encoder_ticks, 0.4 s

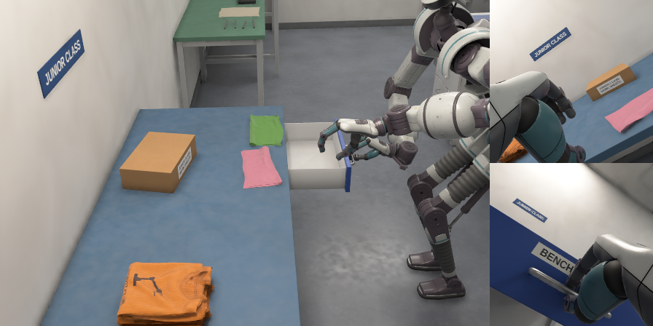R joints 42 39 -88 116 -89 -88 103, 455 -41 696, 91 0 -42, 42 0 91, 0, tips 21 44 152, 29 65 153, 5 64 154. L joints 65 102 -56 139 -5 -39 100, 605 418 979, 56 0 -83, -83 0 -56, 51, tips 21 -22 153, 30 -93 154, 6 -93 154. Torso joints 394. Base. Camera 835 2038 1892, 4 -86 -51, -100 -2 -4
2527,2494,1051,3373,1031,1047,3220,0,21,44,152,29,65,153,5,64,154,2783,3210,1411,3627,1992,1603,3191,51,21,-22,153,30,-93,154,6,-93,154,394,0,0,2048

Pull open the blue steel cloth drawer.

2524,2495,1049,3376,1027,1044,3218,0,21,66,144,29,52,148,7,53,148,2783,3211,1411,3628,1991,1603,3192,51,21,-22,153,30,-93,154,6,-93,154,395,0,0,2048
